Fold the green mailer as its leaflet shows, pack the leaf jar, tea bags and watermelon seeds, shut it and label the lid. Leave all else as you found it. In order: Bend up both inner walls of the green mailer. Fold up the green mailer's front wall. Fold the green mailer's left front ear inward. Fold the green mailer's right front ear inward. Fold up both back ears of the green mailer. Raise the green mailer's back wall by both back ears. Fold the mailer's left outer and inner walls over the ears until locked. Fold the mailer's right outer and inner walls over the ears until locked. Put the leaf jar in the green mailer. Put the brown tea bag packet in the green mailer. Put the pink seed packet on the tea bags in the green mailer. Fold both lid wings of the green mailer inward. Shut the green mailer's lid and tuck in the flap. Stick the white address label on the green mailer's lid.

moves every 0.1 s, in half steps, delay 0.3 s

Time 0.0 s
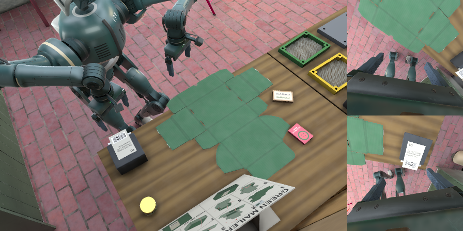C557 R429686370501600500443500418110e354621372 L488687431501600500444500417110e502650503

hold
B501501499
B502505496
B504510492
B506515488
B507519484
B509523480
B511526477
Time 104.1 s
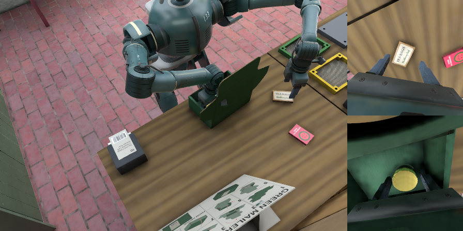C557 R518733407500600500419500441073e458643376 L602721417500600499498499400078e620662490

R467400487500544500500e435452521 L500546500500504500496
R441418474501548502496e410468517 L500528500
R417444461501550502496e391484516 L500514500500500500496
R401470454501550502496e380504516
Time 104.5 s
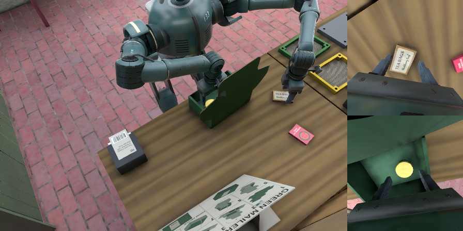C557 R517711406500600499411500455069e448633380 L602734417500600500491500400068e620666488

R396482452500550500496e375520520 L500500500500498500496
R399484453500548500496e381532524
R415486462501538502496e405532526 L498498501499500498496
R437490470499526503496e435526521
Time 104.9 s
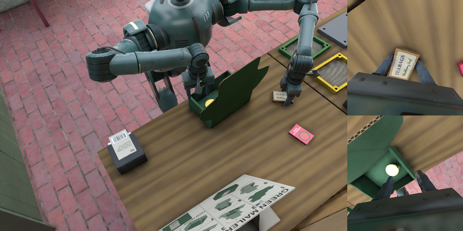C557 R499700398500600500400500490062e423633384 L602737417500600500491500400060e620666488

R468496484499512503496e468514510 L502500499500500500496
R490500495501504502496
R500502500501500502496 L500500500500500500496
R500502500500500500496
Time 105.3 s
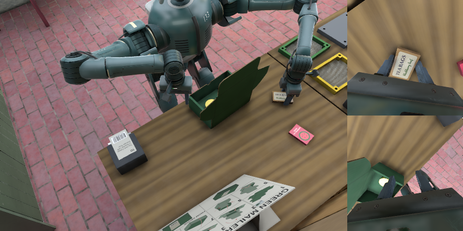C557 R483698391501600500401501515054e407638388 L602736417501600500491500400057e620666488

R500500500500500500496
R500500500500500500496
R502500499498500501496
R500500500500500500496
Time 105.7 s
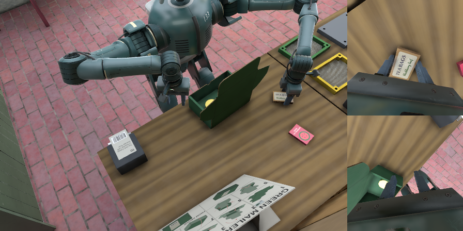C557 R482698391500600501401500515046e407638388 L602736417500600500491500400057e620666488

R500500500500500500496
L501500504
L503500507
hold
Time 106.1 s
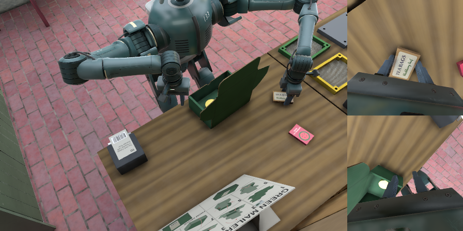C557 R483698391500600500401500515038e407638388 L602736417500600500491500400057e620666488

hold
hold
L500458500
L502416499500502500500
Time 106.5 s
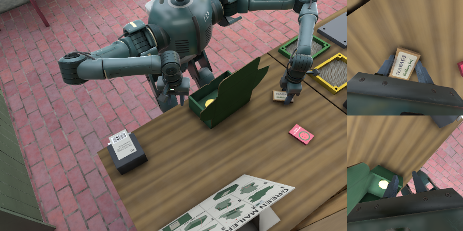C557 R483698391500600500401500516037e407638388 L602736418500600500491500400057e620666489

L503386501500508500500
L508382505500514500500
L538408526500520500500e501470536
L561448552501526502500e506488560
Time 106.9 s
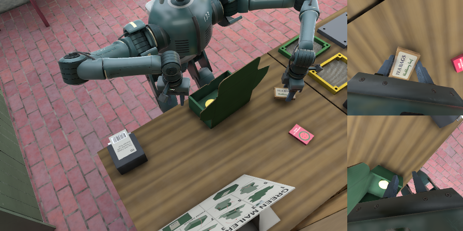C557 R483698391500600500401500515037e407638388 L603725418501600500490500401057e620661491

L531478580501528502500e507506581
L475490597500528500500e503512587
L431490599501528497500e498510580
L406488590502530499500
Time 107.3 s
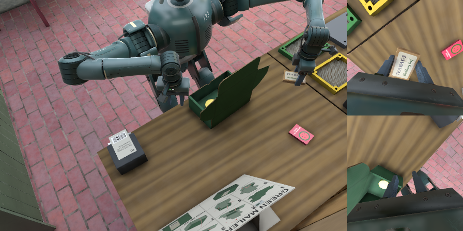C557 R483698391500600500401500515037e407638388 L611708425500600500474499403057e621658502

L388492566503530501500
L378494540503528501500
L369498511503528501500
L368500486501528502500e495456403
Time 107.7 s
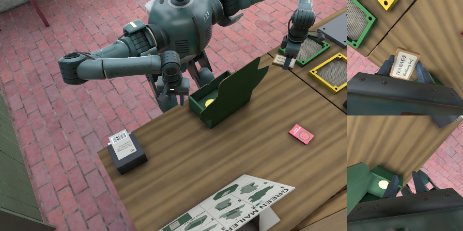C557 R483698391500600500401500516037e407638388 L596706445501600499454500411057e620660515

L377500457501528502500e483450372
L387498434501528502500e468454356
L392498419501530502500e454464351
L396500413499528503500e440474360
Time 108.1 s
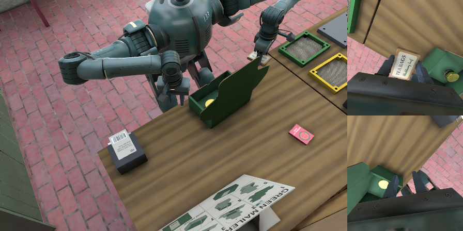C557 R483698391500600500401500516037e408638388 L569705445501600500436500423057e619652497

L401518416499520503500
L413542424498512501500
L440580450498506501500
L472610477
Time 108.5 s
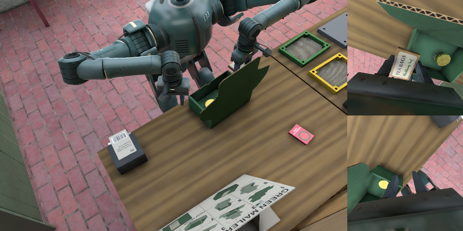C557 R483698391500600500401500516037e408638388 L547705429500600500422501437057e607646467

L491604493e494548474
L496580500
L498556501
L498540501
